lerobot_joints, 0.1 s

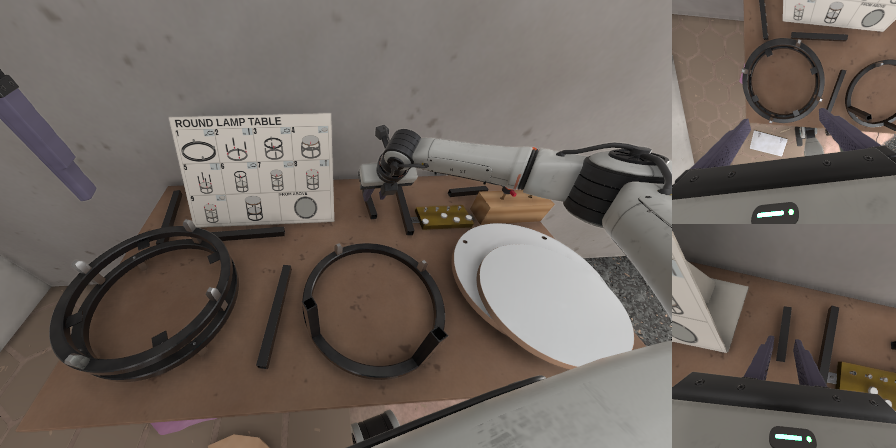R joints 76 43 -89 79 -123 60 -125, 659 -294 682, 49 -7 -87, -16 -99 0, 37. L joints 120 47 -95 88 111 -108 44, 465 271 974, 0 0 -100, 0 -100 0, 128. Torso joints 198. Base. Head -17 47. Camera 146 -23 1167, 65 -20 -73, -29 -96 0
{"right_j1.pos": 75.8, "right_j2.pos": 42.5, "right_j3.pos": -88.8, "right_j4.pos": 78.9, "right_j5.pos": -123.1, "right_j6.pos": 60.1, "right_j7.pos": -125.3, "right_grip.pos": 29, "left_j1.pos": 120.4, "left_j2.pos": 46.7, "left_j3.pos": -95.2, "left_j4.pos": 88.0, "left_j5.pos": 110.7, "left_j6.pos": -107.5, "left_j7.pos": 43.6, "left_grip.pos": 100, "t1.pos": 197.7, "forward.pos": 0.0, "left.pos": 0.0, "turn_left.pos": 0.0, "pan.pos": -16.7, "tilt.pos": 46.9}

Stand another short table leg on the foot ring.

{"right_j1.pos": 75.1, "right_j2.pos": 42.1, "right_j3.pos": -89.2, "right_j4.pos": 78.4, "right_j5.pos": -124.1, "right_j6.pos": 59.3, "right_j7.pos": -124.6, "right_grip.pos": 29, "left_j1.pos": 120.4, "left_j2.pos": 46.7, "left_j3.pos": -95.2, "left_j4.pos": 88.0, "left_j5.pos": 110.7, "left_j6.pos": -107.5, "left_j7.pos": 43.6, "left_grip.pos": 100, "t1.pos": 197.7, "forward.pos": 0.1, "left.pos": 0.1, "turn_left.pos": 0.0, "pan.pos": -16.7, "tilt.pos": 46.9}
